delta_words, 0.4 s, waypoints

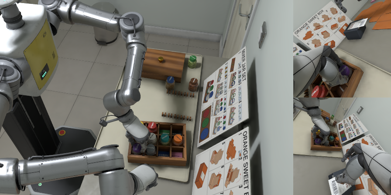R -16 905 391, -1 100 0, 70 1 72, 32, tips 13 17 134, 16 84 135, 7 47 80, -11 44 72. L -33 1026 612, 2 100 -3, -81 3 58, 20, tips 14 -23 134, 16 -70 136, 7 -48 68, -12 -47 60. Base. Camera 1099, 0 76 65, 100 0 0

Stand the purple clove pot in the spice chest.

R right 0 close 1t500500500i500500500m500500499r500500500 L up 2 away 1 open 2t500502500i500497500m500500500r500500500 B500500500
